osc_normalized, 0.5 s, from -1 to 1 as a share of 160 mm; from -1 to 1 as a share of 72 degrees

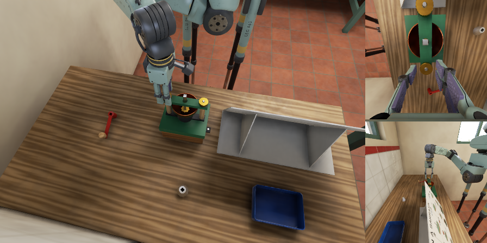R 579 -120 212, 0 0 -100, 100 -5 0, 45. Base. Camera 932 11 725, -45 -11 -89, -19 98 -2

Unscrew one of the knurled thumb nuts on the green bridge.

[-0.001, 0.002, -0.031, -0.002, 0.000, -0.003, 0.67, 0.000, 0.000, 0.000]
